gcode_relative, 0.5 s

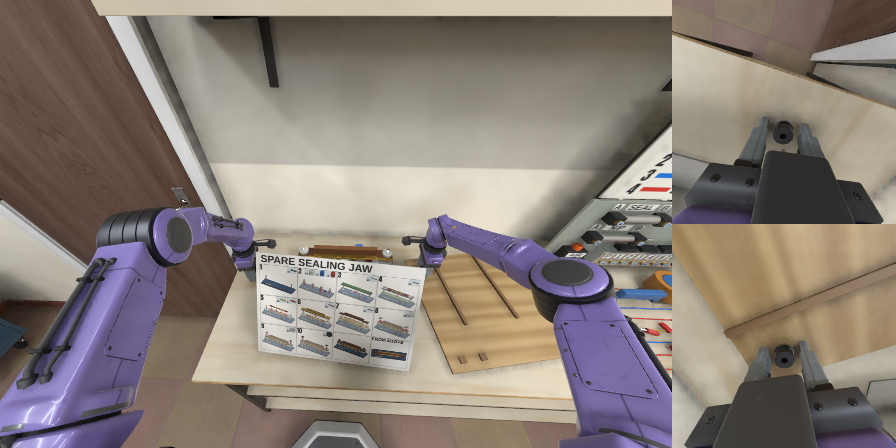R 628 -291 21, 0 0 -100, -100 2 0, 42. L 591 326 12, 0 1 -100, 99 13 0, 42. Base. Camera 133 4 708, 72 3 -69, 5 -100 0

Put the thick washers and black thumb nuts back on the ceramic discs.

T1 G91 G1 X0.2 Y-0.9 Z17.8 A0.0 B0.0 C0.0 S15.7
T2 G91 G1 X0.1 Y0.0 Z19.3 A0.0 B0.0 C0.0 S16.3
